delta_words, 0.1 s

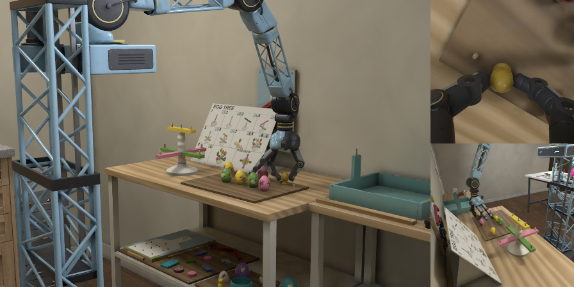R 264 481 2149, 1 100 1, -97 1 24, 25, tips 0 -26 176, 30 123 158, 0 22 178, -30 122 159. Camera 527, 0 16 99, 100 1 0

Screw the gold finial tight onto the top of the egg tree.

R left 2 up 19 away 1 tipaway 0 close 16t500511496i500493506m500485495r500492506
